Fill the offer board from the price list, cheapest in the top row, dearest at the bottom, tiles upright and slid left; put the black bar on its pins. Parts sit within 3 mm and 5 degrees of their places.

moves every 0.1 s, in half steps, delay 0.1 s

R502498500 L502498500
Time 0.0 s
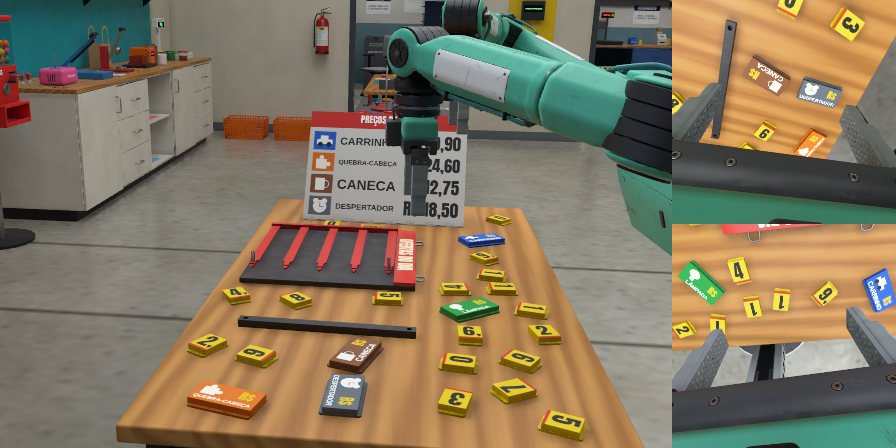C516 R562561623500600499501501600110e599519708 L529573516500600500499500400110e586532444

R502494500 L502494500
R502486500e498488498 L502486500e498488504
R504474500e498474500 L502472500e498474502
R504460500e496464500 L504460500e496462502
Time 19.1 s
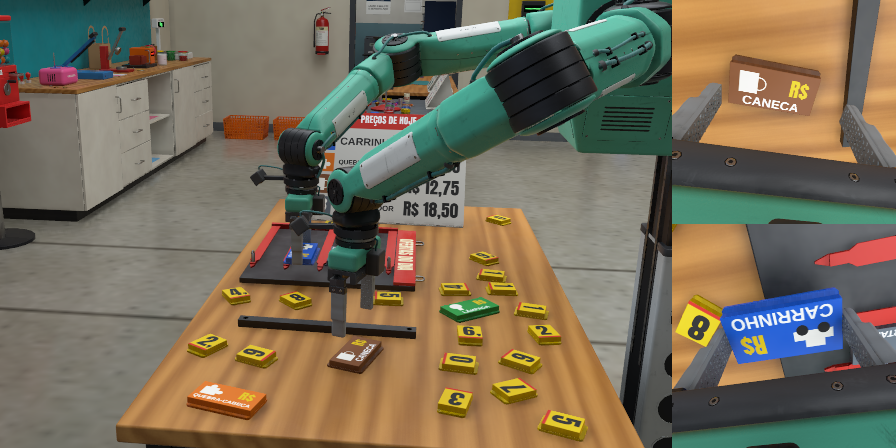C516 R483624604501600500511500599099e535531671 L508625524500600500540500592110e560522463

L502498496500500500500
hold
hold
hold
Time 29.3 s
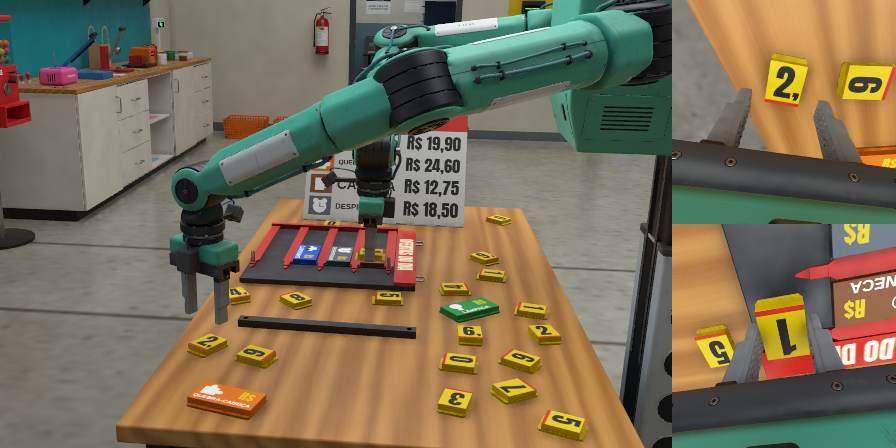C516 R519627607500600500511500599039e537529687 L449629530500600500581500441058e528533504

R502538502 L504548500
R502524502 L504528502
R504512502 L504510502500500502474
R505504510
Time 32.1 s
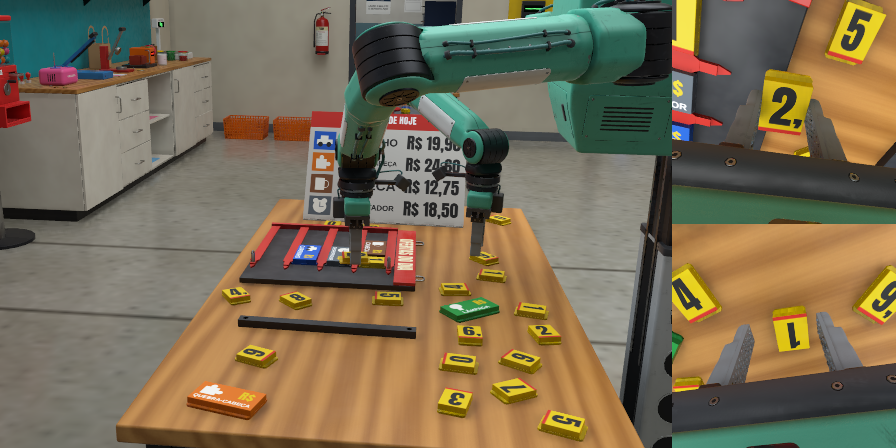C516 R578624618500600500527501596058e540538695 L514624602500600500498500400039e520523523

R530504496500502500500 L530502532500512500500
R516502497 L515500517500506500500
hold
L502498500
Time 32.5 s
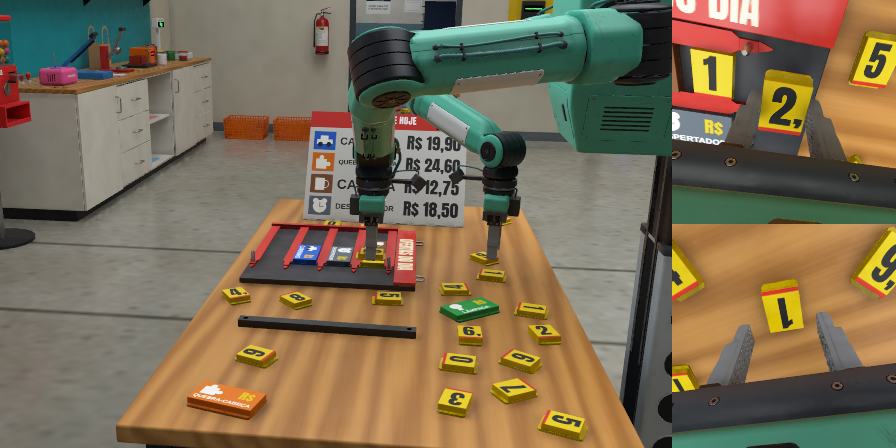C516 R584625617499600500529501596058e540540693 L519625608500600499489499401039e519524527

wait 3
R502500500
L502500498
hold
hold
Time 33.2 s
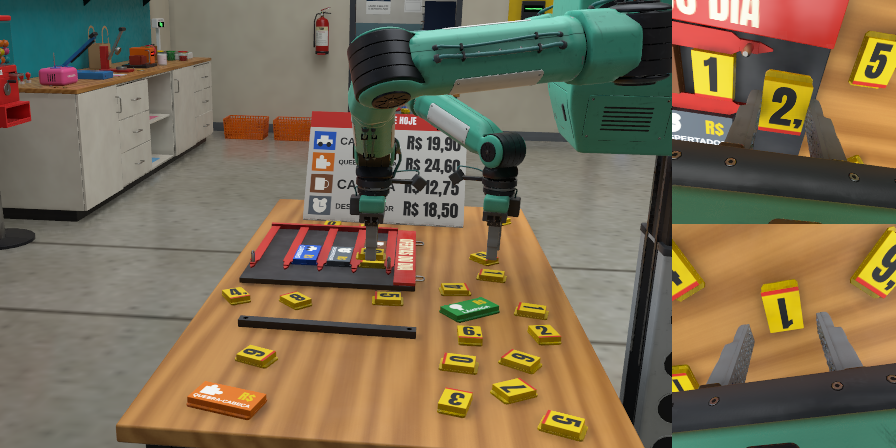C516 R584625617500600500529500596058e540540693 L519625608500600500489500401039e519524527

hold
L502518500
L502536500
L502542500
L500534502
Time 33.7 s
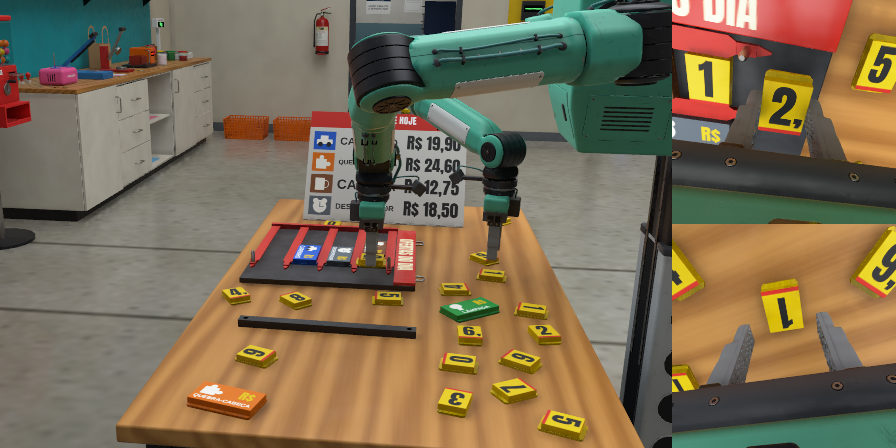C516 R584625617500600500529500596058e540540693 L519630608500600499489499401039e519528528

L502524502502500500500
L504514502
L504504506
R502504500 L505500518500500500510
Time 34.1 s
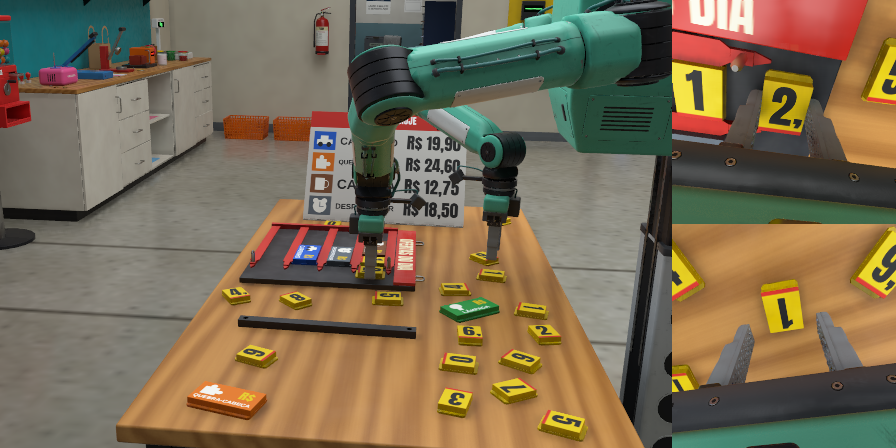C516 R584625617500600500529500596058e540540693 L519635608500600500489500401039e519531529

R502526500500502500500 L505498542500500500506
R504550498 L507498567
R504556500 L510498579e496512576
R502548500500500500500 L511494573e497504570
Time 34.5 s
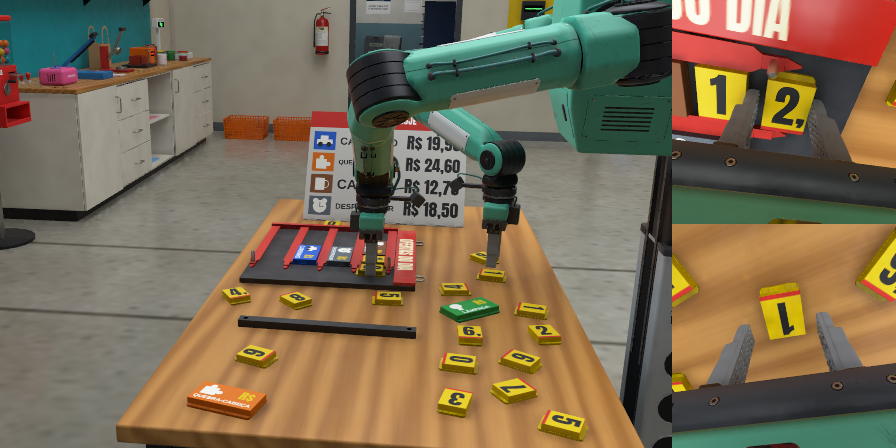C516 R584633617500600500530500595058e542546693 L520635618500600500489500401045e519533540

R502528500 L507476543
R502512498500500500474 L503456508500500500500
L505442480500498500500
L513442463500496500513
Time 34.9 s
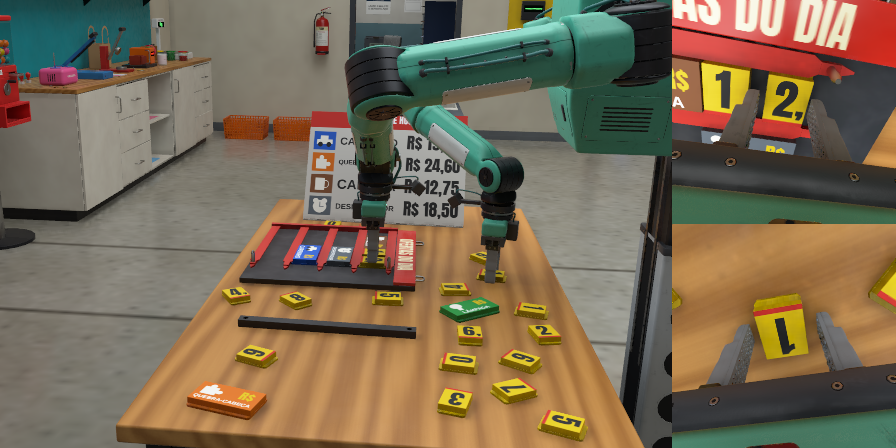C516 R584638617500600500530500595039e543549692 L521627625500600500490500401045e518528543

L523460439500494500500
R502494500 L530480418500492500500
R502476500 L540494399500488500500
R498458500500500500490 L543498385500486500500
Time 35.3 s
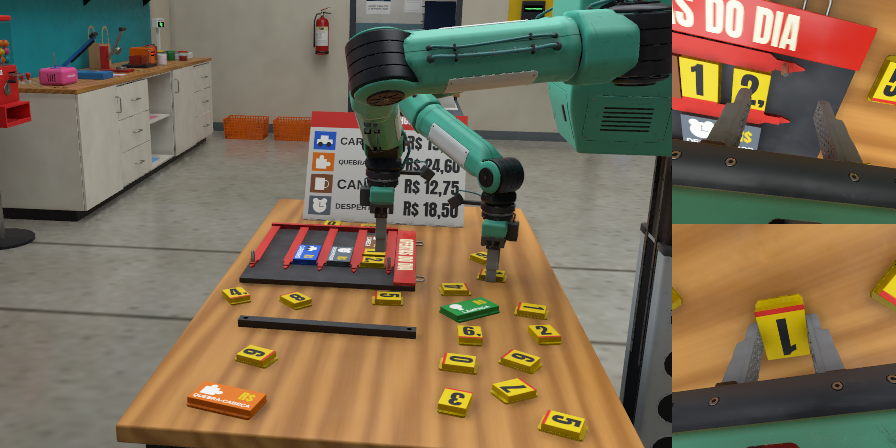C516 R584637617500600500530500595039e542548692 L526622611500600500495500400058e519523526

R486444499 L545498379500486500500
R466440498500498500500 L545498379498486500500e536488388
R438448495500496500500 L545498379498486500500e544484391
R414460496500496500500 L545500381500486498500
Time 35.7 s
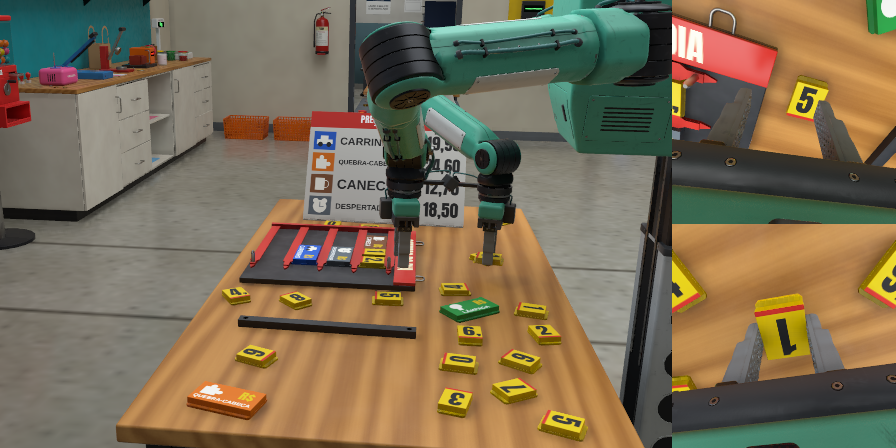C516 R578626616500600500529500596039e540537695 L535621585499600500505500400058e527520502

R390476494502494500500 L545500383500486498500e575508377
R376488493500492500500 L545500381498486500500e596522371
R372494493500492500500 L545502379498488500500e614524374
R370496492500494502500 L543502381498486500500e625512381
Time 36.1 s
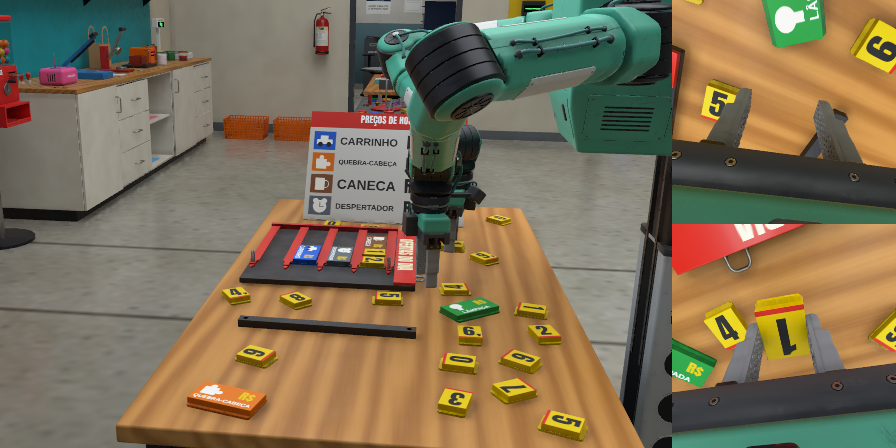C516 R554622615501600500524500597039e539526698 L544622559500600500516500401058e547523474

R370498494500494502500 L545502383500486500500e640506392
R370500494500492502500 L545504381498486500500
R372500495500492502500 L545504381498486500500
R372502495500492502500 L543504383500486500500
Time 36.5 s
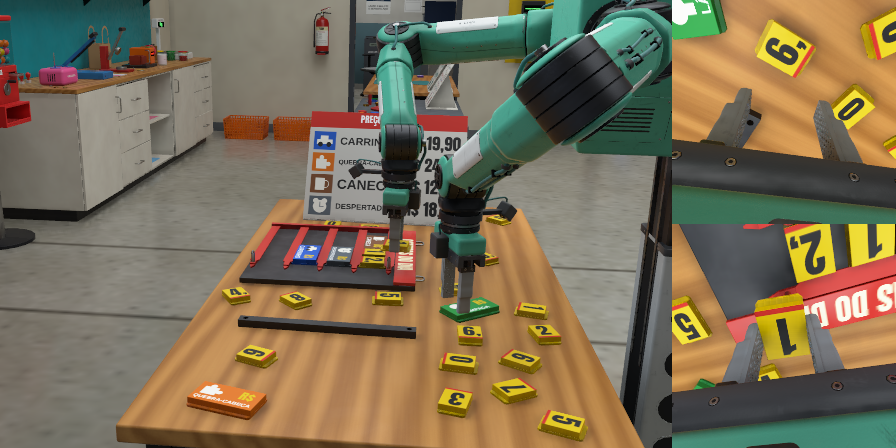C516 R522622613500600500518500598039e538525695 L554623530500600500527500404058e578522453

R370504494500492500500 L545506383500486500500
R374506495500494500500 L545506385498486500500
R388506494500494502500 L540506397498488500500
R404506495500494502500 L533504412500490500500
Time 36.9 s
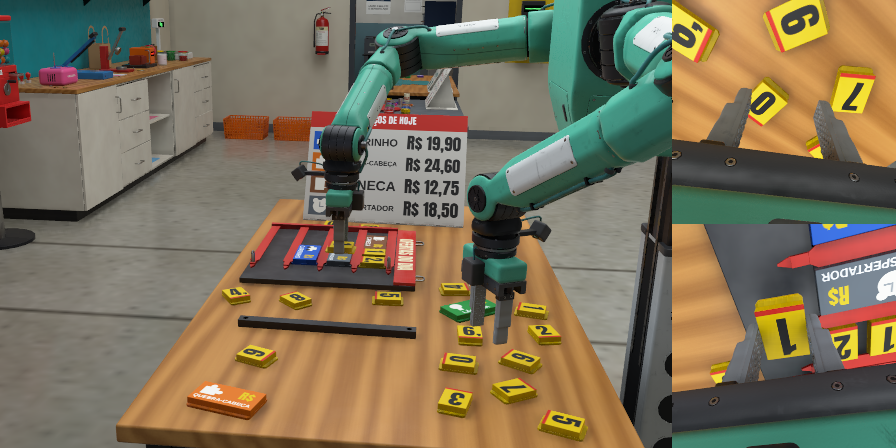C516 R495623611501600500513500599039e536529686 L563624505500600500536500407058e610516445

R430504497500496502500 L525504436500492500500
R456502499500498502500 L517502457
R480502501500498502500 L509500481498498500500
L504498494
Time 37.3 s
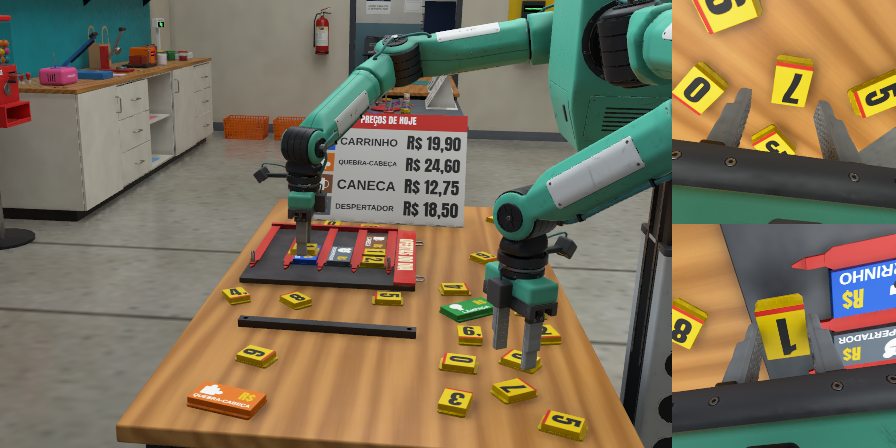C516 R484624611500600500511500599039e536532679 L566625495500600501540501408058e621513445

hold
hold
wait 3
L502498504
hold
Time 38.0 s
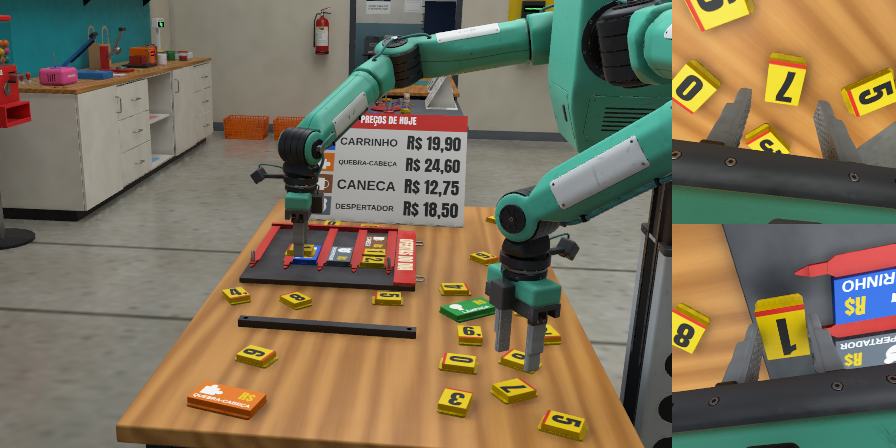C516 R484624611500600500511500599039e536532679 L567625495500600500540500408058e620513445

hold
hold
R504518504 L504526500500498502500
R504538504 L504554498e446508500
